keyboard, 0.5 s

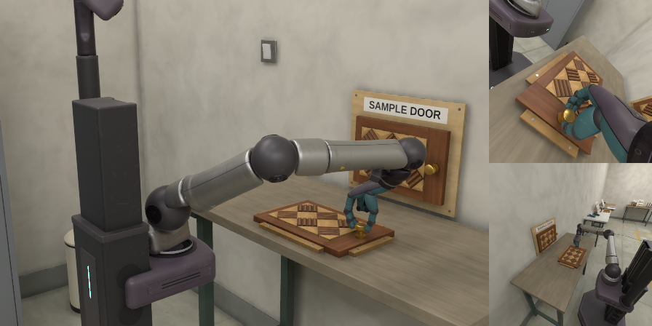R 300 524 1347, 0 100 0, -71 0 71, 25, tips 15 27 124, 23 68 125, 6 67 125, -10 40 66, -21 39 59. Base. Camera 1377, 0 26 97, 100 0 0

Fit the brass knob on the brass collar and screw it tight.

> e42 x17 thumb 1 9 -3 index -1 -5 -2 middle 0 -4 -1 ring 0 1 -4 little 0 0 -4
